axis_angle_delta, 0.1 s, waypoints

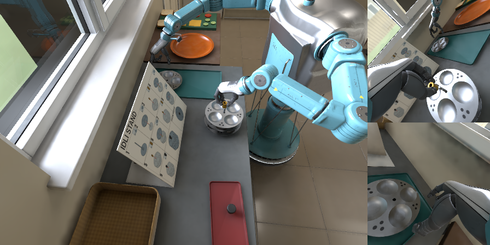R 706 -236 64, -2 17 -99, 99 12 0, 51, tips 17 -3 123, 21 93 125, 6 34 76. L 499 206 158, 4 -3 -100, -76 65 -5, 9, tips 15 -33 124, 24 -57 126, 6 -59 125. Base. Camera 780 745 810, -11 -59 -80, -97 23 -3

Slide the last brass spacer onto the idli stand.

right position: 0.0 0.1 0.0; gripper: 5.1; thumb: 0.0 0.0 0.0; index: 0.0 -0.1 0.0; middle: 0.0 0.0 0.0
left position: -0.6 -0.7 -0.8; rotation: -0.25 0.13 0.96 0.8; gripper: 0.0; thumb: 0.3 -1.4 -0.4; index: -0.2 0.9 -0.3; middle: 0.0 0.7 -0.3
base: 0.0 0.0 -0.1
